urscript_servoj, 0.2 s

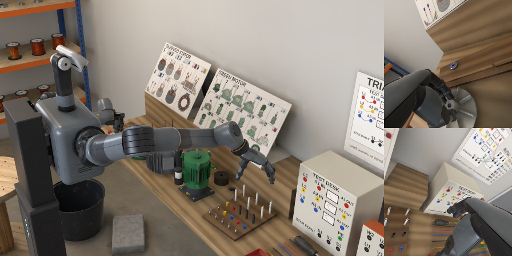R joints -17 123 5 110 82 -46 65, 557 -484 295, -1 0 -100, 88 -48 -1, 96, tips 17 -13 122, 29 106 123, 6 107 125, -18 107 121. L joints -17 49 0 113 15 -70 63, 452 505 46, -1 -1 -100, -70 -71 1, 18, tips 17 -27 123, 25 -61 125, 6 -60 124, -14 -43 56. Torso joints 659. Base. Camera -411 -1593 1292, 47 74 -48, 85 -53 0
servoj([-0.2900, 2.1465, 0.0853, 1.9231, 1.4315, -0.8013, 1.1314]) # right
rq_move(0) # right
set_thumb([0.017, -0.013, 0.122]) # right
set_index([0.029, 0.106, 0.123]) # right
set_middle([0.006, 0.107, 0.125]) # right
set_ring([-0.018, 0.107, 0.121]) # right
servoj([-0.3010, 0.8493, 0.0058, 1.9671, 0.2586, -1.2275, 1.1013]) # left
rq_move(208) # left
set_thumb([0.017, -0.027, 0.123]) # left
set_index([0.025, -0.061, 0.125]) # left
set_middle([0.006, -0.060, 0.124]) # left
set_ring([-0.014, -0.043, 0.056]) # left
set_torso([0.659])
set_base([0.000, 0.000, 0.0000])

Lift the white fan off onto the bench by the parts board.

servoj([-0.2884, 2.1455, 0.0843, 1.9233, 1.4313, -0.8024, 1.1309]) # right
set_index([0.029, 0.106, 0.124]) # right
servoj([-0.3006, 0.8352, -0.0114, 1.9426, 0.2346, -1.2020, 1.1095]) # left
rq_move(248) # left
set_thumb([0.018, -0.040, 0.120]) # left
set_index([0.024, -0.054, 0.122]) # left
set_middle([0.006, -0.054, 0.122]) # left
set_ring([-0.013, -0.042, 0.057]) # left
set_base([0.000, 0.000, -0.0002])
